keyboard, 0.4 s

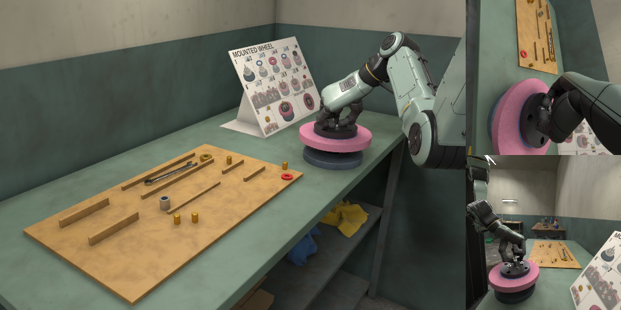R 284 389 1065, 5 87 48, -99 9 -5, 0, tips 22 42 129, 25 67 131, 8 53 85, -13 49 75. Base. Camera 493, 0 41 91, 100 0 0

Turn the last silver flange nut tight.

> d3 e23 thumb 0 3 -2 index 0 -3 -1 middle 0 0 -1
